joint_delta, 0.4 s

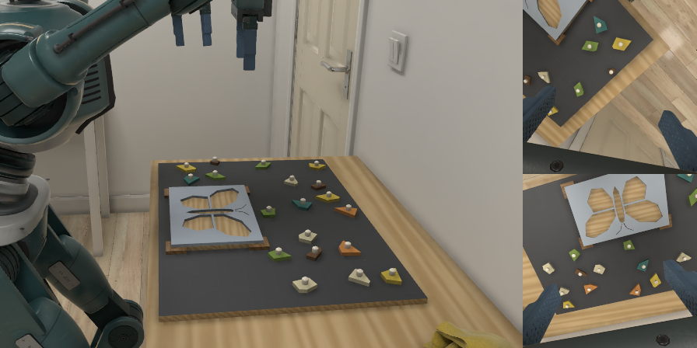R joints 125 17 -95 86 -57 97 -110, 415 -26 370, 0 0 -100, 0 100 0, 110. L joints 9 116 13 117 -53 89 -117, 330 345 340, 9 -12 -99, -53 84 -15, 110. Torso joints 384. Base. Camera 281 -1110 571, 15 92 -37, 99 -14 4

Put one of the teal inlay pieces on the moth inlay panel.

R501499500499501501500500 L654400302494436488655500 B500500500
